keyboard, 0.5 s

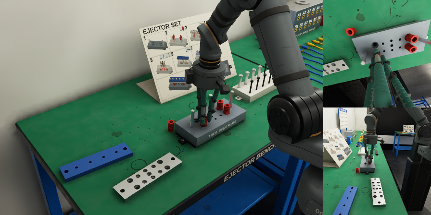R 144 645 894, 0 100 1, 36 -1 93, 21. Base. Camera 722, 0 56 83, 100 0 0

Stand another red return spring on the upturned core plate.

> z15
